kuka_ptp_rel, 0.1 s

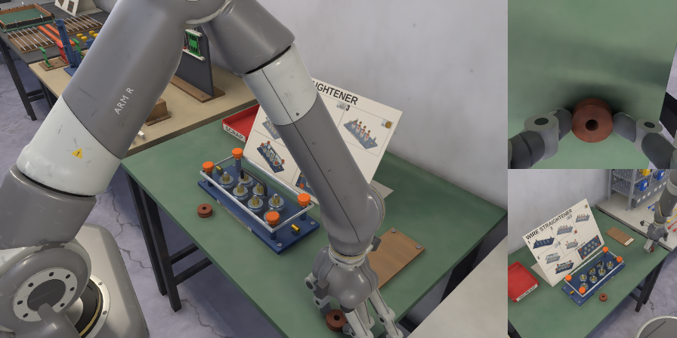R joints -16 40 -32 122 33 35 22, 497 -92 26, 0 0 -100, 20 -98 0, 34, tips 0 -30 175, 30 116 164, 0 27 177, -30 115 165. Torso joints 765. Base. Camera 161 -420 725, 37 71 -60, 88 -48 -4

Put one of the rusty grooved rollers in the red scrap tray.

PTP_REL {A1 1.35, A2 -1.27, A3 1.63, A4 0.03, A5 -3.16, A6 -0.27, A7 -5.79}
GRIP(19.9)
SET_index({index_x 0.0, index_y -2.2, index_z 1.2})
SET_ring({ring_x 0.0, ring_y -2.1, ring_z 1.1})
